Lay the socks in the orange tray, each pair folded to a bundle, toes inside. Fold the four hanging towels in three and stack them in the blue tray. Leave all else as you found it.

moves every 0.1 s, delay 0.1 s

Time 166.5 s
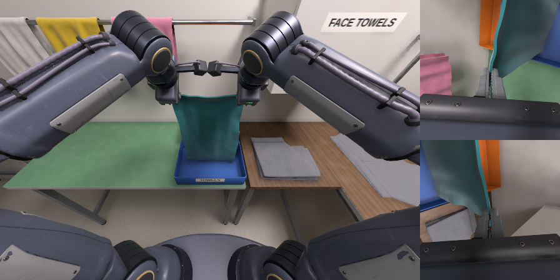C544 R529554361500572569500431572002e581533266 L479554362500573569500569427003e430533264 E500545

R500518484498500500500 L500518484498500500500
R500518484498500500500 L500518485498500500500
R500518485497500500500 L500517485497500500500
R500517485497500500500 L500517485497500500500
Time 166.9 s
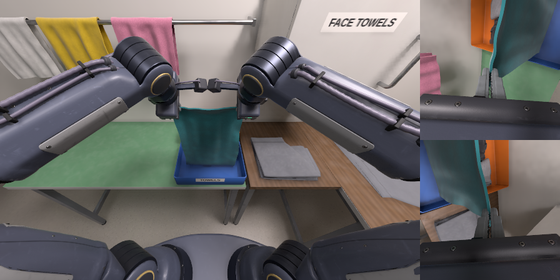C544 R530562355500574567500433574002e583533261 L479562356500574567500567426003e428534259 E500545

R500516486496500500500 L500516486497500500500
R500516486496500500500 L500517486497500500500
R500516487497500500500 L500516487496500500500
R500515488497500500500 L500514488
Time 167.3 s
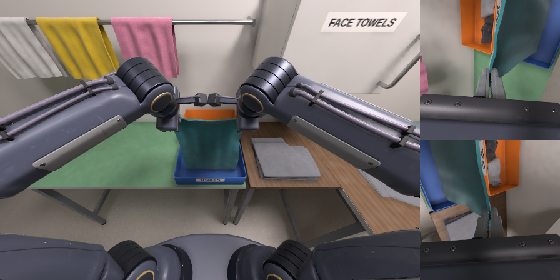C544 R530569350500577564500436577002e585534258 L479569350500577564500564423003e426534256 E500545

R500509492 L500509492498500500500
hold
hold
hold
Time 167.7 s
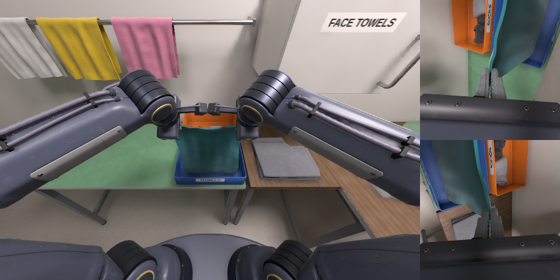C544 R529573347500579562500438579002e586534257 L479573347500579562500562421003e426534254 E500545

hold
hold
hold
hold
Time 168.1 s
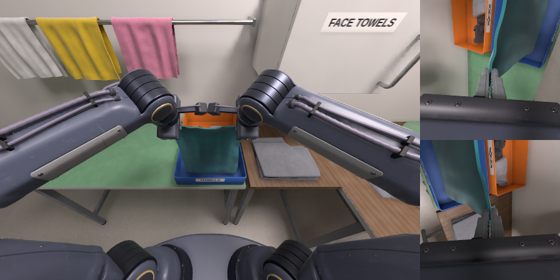C544 R529573347500579562500438579002e586534257 L479573347500579561500561421003e426534254 E500545

R501504498499500500500 L500504498499500500500
R501509497498500500500 L500509498498500500500
R500513500498500500500 L500513500498500500500
R500514504498500500500 L500514503498500500500
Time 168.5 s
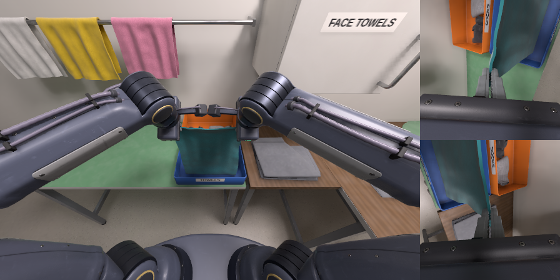C544 R530575346500580561500439580002e586534257 L479575347500580560500560420003e426534255 E500545

R500515508498500500500 L500515508498500500500
R500515511498500500500 L500515512498500500500
R500516514498500500500 L500516515498500500500
R500516516498500500500 L500516515498500500500
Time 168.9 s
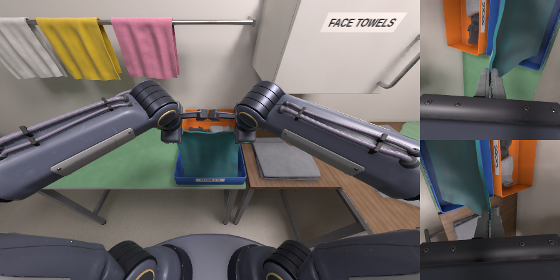C544 R530581350500581558500442581002e584534260 L479581350500581558500558419003e427534258 E500545

R500516516498500500500 L500516516
R500515517 L500515516498500500500
R500515517499500501500 L500515517
R500514517498500501500 L500514517499500500500
